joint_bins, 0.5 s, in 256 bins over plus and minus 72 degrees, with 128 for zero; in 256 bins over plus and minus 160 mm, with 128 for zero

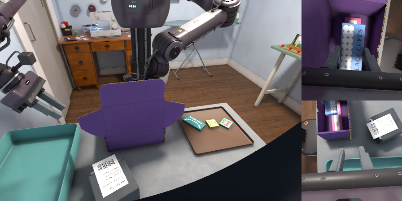R joints 97 30 -128 42 -60 63 -165, 626 -272 1059, -7 57 -82, 99 12 0, 30. L joints 76 18 -99 78 -53 -2 -113, 517 -45 941, 6 -37 -93, -99 -17 0, 48. Torso joints 856. Base. Camera 1003 -33 1371, -79 8 -60, 9 100 1

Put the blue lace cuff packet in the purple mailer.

128 128 128 128 128 128 128 70 116 118 121 107 141 130 118 86 128 128 128 128
